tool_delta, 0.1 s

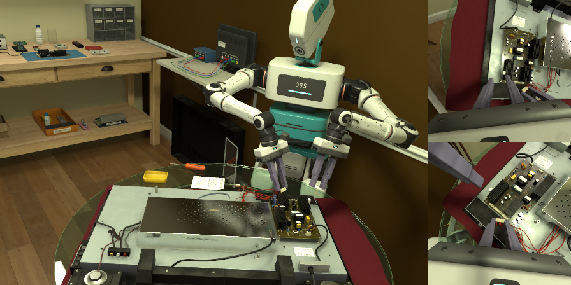R 302 763 1301, 33 91 -26, -82 14 -55, 25. L 427 724 1262, -22 94 -25, -93 -29 -24, 35. Base. Camera 888, 3 42 91, 100 -6 0

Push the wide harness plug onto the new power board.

R503501503494490515475 L505498496498508517500
